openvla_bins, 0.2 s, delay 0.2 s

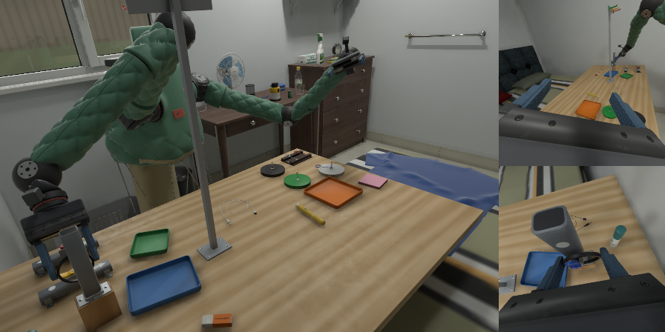R -349 196 612, 49 85 -20, -78 32 -54, 66. L 365 -373 1167, -35 48 -80, -82 26 52, 110. Base. Camera 555, -8 -90 -42

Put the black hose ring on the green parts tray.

129 126 128 132 126 131 146 128 128 128 128 128 128 255 128 128 128
